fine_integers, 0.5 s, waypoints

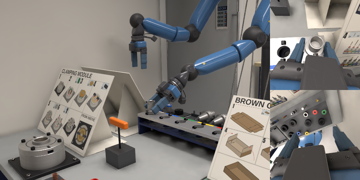R 591 -246 240, 0 0 -100, 0 -100 0, 94. L 707 91 109, 82 -2 -57, -2 -100 0, 53. Base. Camera 1239 1097 427, -41 -89 -21, -90 43 -5
59069,-24563,23957,31413,-1,-6,9400,70682,9133,10880,27724,-263,14497,5313,0,0,0

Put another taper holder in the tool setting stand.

59080,-24567,23954,31415,0,-4,9400,70650,9220,10724,27751,-275,14481,5934,4,-1,0
